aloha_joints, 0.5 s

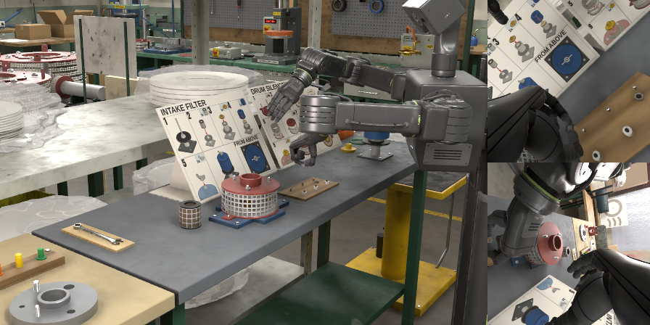R joints 95 59 -79 124 82 -57 -21, 491 -126 232, 54 -8 -84, 15 99 0, 72, tips 13 -3 104, 18 82 105, 4 81 105, -11 82 102, -23 82 89. L joints 95 15 -101 119 51 -70 82, 416 -87 89, 0 -1 -100, -85 53 -1, 3, tips 15 -27 90, 15 -48 92, 6 -37 56, -8 -35 50, -18 -34 45. Torso joints 643. Base. Camera 388 1690 614, 11 -95 -28, -99 -12 1
[1.650, 0.267, -1.766, 2.071, 0.894, -1.214, 1.425, 0.04, 0.015, -0.027, 0.090, 0.015, -0.048, 0.092, 0.006, -0.037, 0.056, -0.008, -0.035, 0.050, -0.018, -0.034, 0.045, 1.665, 1.026, -1.374, 2.171, 1.437, -0.997, -0.374, 0.90, 0.013, -0.003, 0.104, 0.018, 0.082, 0.105, 0.004, 0.081, 0.105, -0.011, 0.082, 0.102, -0.023, 0.082, 0.089, 0.643, 0.000, 0.000, 0.000]

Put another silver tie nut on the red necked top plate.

[1.708, 0.619, -1.793, 2.067, 0.985, -1.099, 1.225, 0.00, 0.015, -0.031, 0.088, 0.016, -0.043, 0.089, 0.006, -0.038, 0.054, -0.009, -0.036, 0.048, -0.018, -0.035, 0.044, 1.664, 1.026, -1.376, 2.172, 1.435, -0.996, -0.374, 0.90, 0.013, -0.004, 0.104, 0.018, 0.082, 0.104, 0.004, 0.082, 0.105, -0.010, 0.081, 0.102, -0.023, 0.082, 0.089, 0.643, 0.000, 0.000, 0.000]
